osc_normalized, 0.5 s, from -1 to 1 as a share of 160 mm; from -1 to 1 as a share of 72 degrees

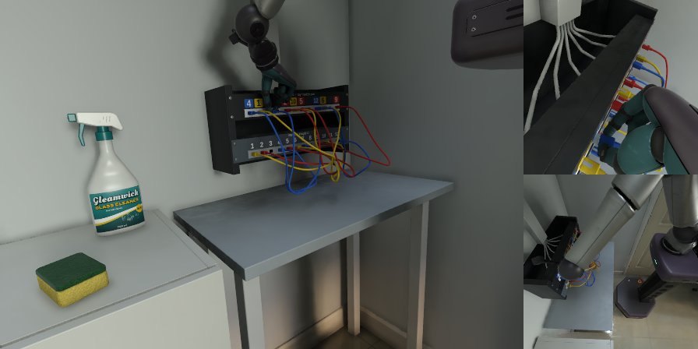R 616 105 1053, 38 -1 -93, 8 -100 5, 1, tips 15 36 124, 16 59 125, 7 45 62, -10 43 56, -22 42 51. Base. Camera -40 586 1031, 82 -53 -20, -56 -83 -8

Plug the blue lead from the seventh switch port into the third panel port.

[-0.028, 0.002, -0.006, 0.005, -0.038, -0.018, 0.92, -0.013, -0.064, 0.016, -0.010, 0.063, 0.023, 0.000, 0.000, 0.000, 0.000, 0.000, 0.000, 0.000, 0.000, 0.000, 0.000, 0.000, 0.000]
